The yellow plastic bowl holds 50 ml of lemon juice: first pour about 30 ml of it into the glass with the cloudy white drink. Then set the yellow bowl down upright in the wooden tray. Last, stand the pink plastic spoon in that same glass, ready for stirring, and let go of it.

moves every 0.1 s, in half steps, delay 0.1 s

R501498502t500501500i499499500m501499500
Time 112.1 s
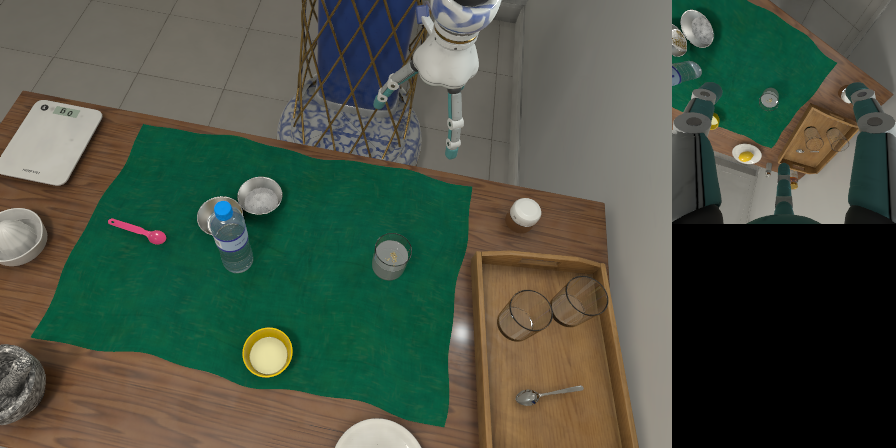C562 R543653382500600500598500479142t500418647i571541647m429541647e518590442

Rt500503500i497499499m503499499
Rt500511503i497498500m503498500
Rt500512503i496498500m504498500
Rt500511502i494497500m506497500
Rt500508501i494497500m506497500
Rt500507500i494496500m506496500
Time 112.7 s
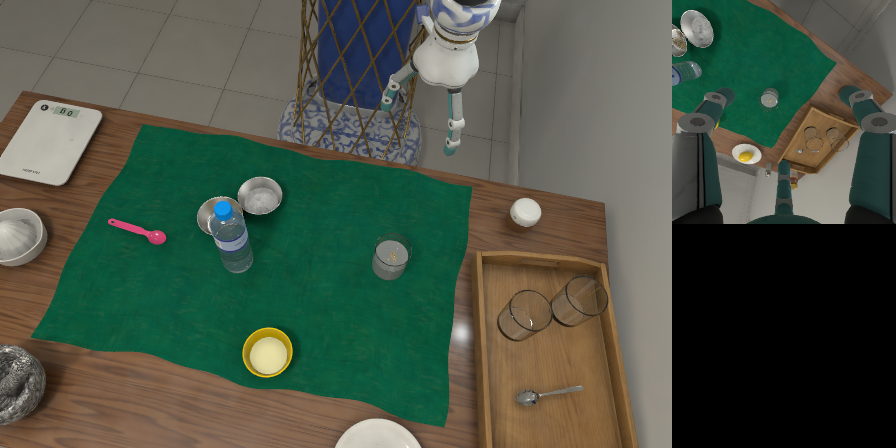C562 R543653382500600500598500479127t500432650i564537647m437537647e518590442

Rt500508500i496497500m504497500
Rt500508500
Rt500508499
Rt500508499
Rt500507498
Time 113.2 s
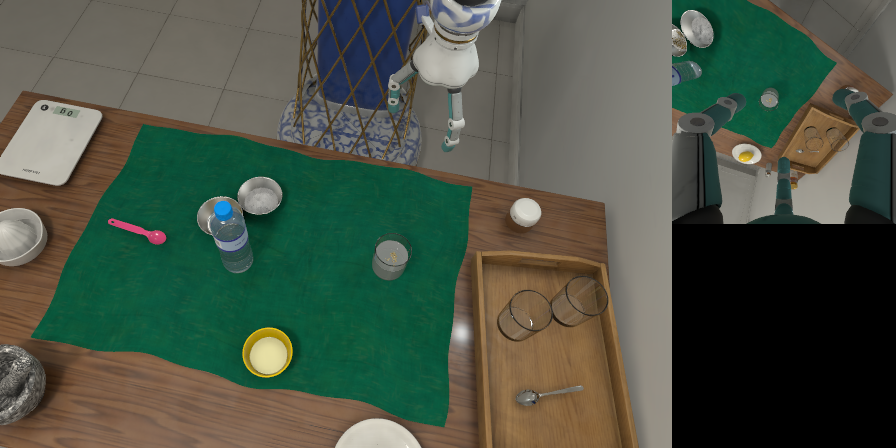C562 R543653382500600500598500479111t500445649i559534647m441534647e518590442

Rt500507498
Rt500505498
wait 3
R503498503
hold
hold
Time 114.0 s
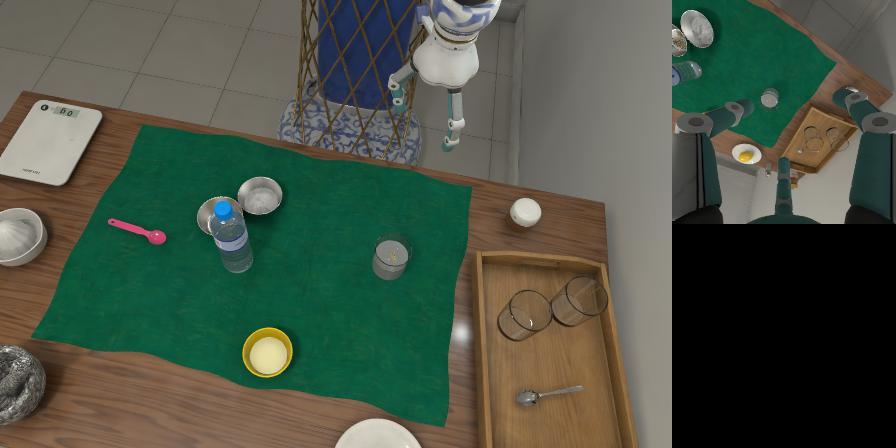C562 R543653382500600500598500479106t500453647i559534647m441534647e518590442

R501498504
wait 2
R495496493497506499500
R487494483496512500500
R476490466493520498500
R467488453490526497500
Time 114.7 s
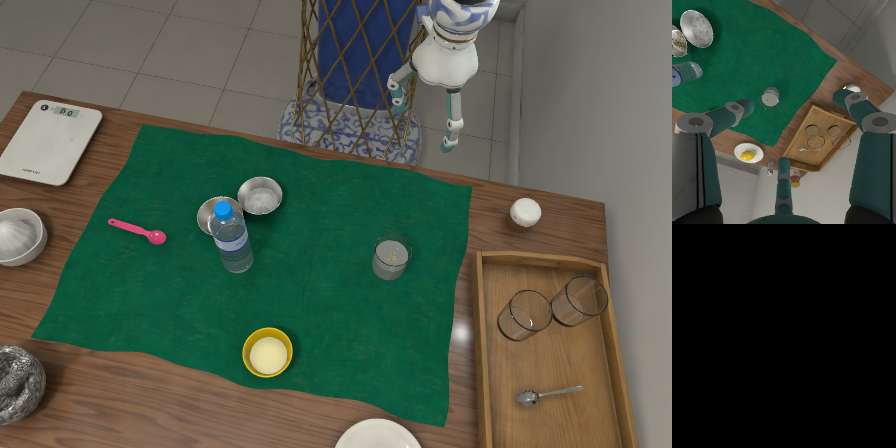C562 R542652381501600499597499476106t500453647i559534647m441534647e518590442

R458486439490534495500
R453482432487538494500
R444480427486542492500
R443478428485542493500e452494469
R441480430485542493500e443488468
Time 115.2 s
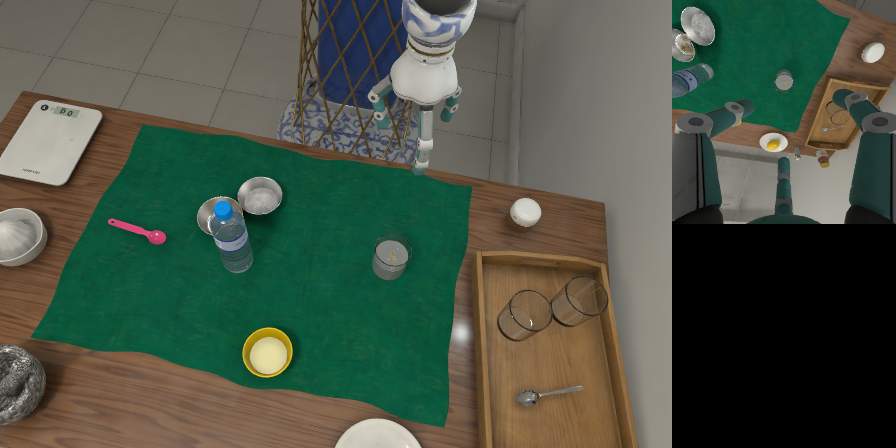C562 R533649367503600491588493452105t500453647i559534647m441534647e513592435

R440482431486542492500e437484468
R438480432486542490500e439486468
R434480433486542490500e432480468
R434480433485542489500e441490473
R428482435485542489500e450502476
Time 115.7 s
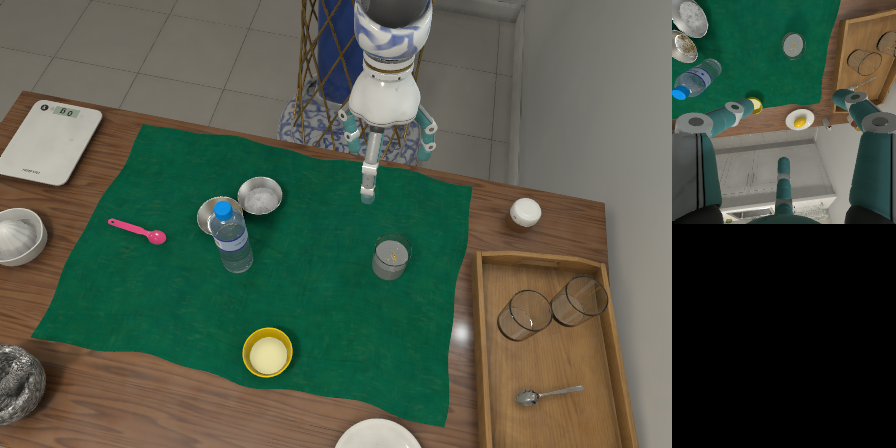C562 R519645350504598479567482428105t500453647i559534647m441534647e499588428

R429480437485542489500e460508473
R429480437485542489500e458506475
R423480439485542489500
R422482440485540489500
R420480442485540489500
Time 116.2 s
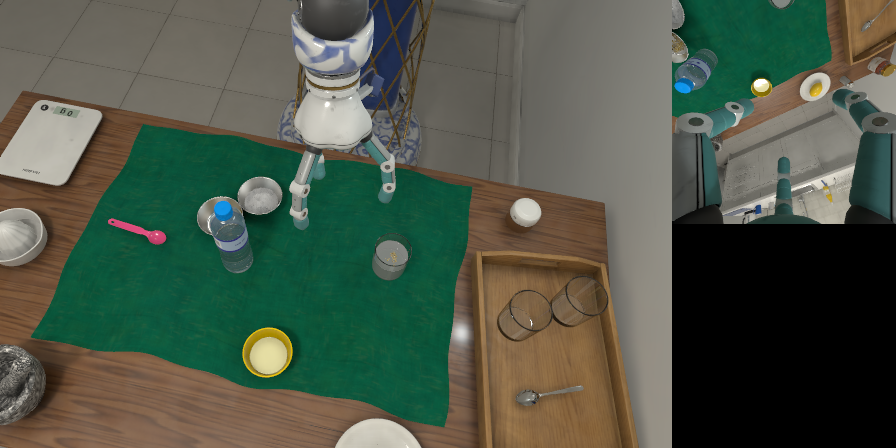C562 R501641335504595468537469413105t500453647i559534647m441534647e488588422

R419480445485540489500
R423480450485536489500
R435482458488532490500
R450486470491524493500
R469490480492516495500
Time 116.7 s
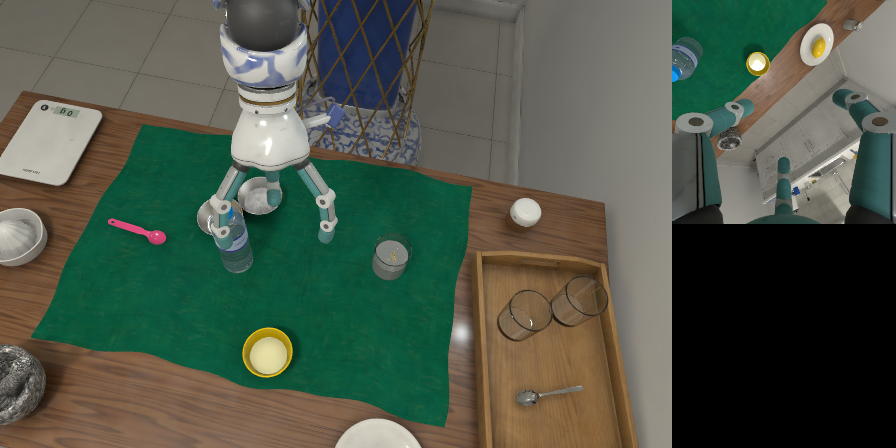C562 R483637322501591458508458410105t500453647i559534647m441534647e478587417

R484494491495508498500
R495498498
R501498502
hold
hold
R503500503
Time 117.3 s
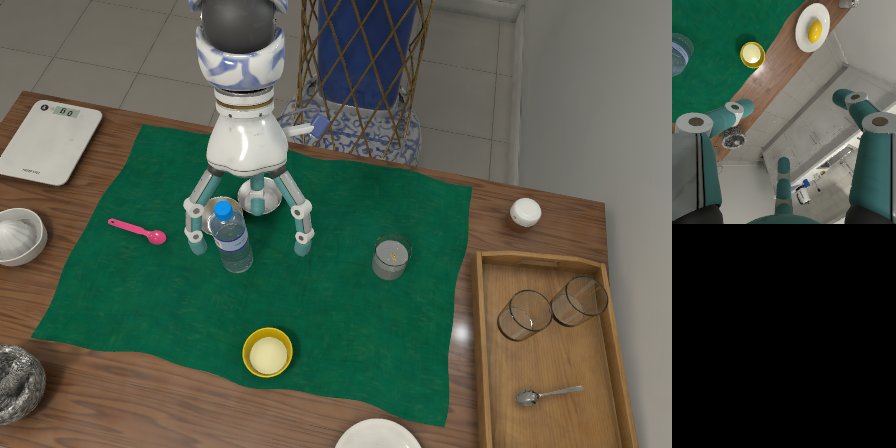C562 R479636319500589455500455411105t500453647i559534647m441534647e475587417

R503504503
R503512501e499512498
R503522501e497522497
R503532501e497532497
R503538503e497538499
